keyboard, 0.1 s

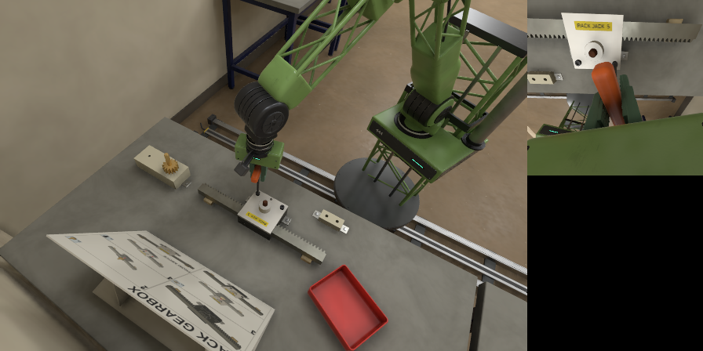R 12 630 452, 0 100 0, -96 0 27, 17. Base. Camera 763, 3 81 59, 100 -4 0

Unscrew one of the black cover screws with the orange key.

> f1 x17
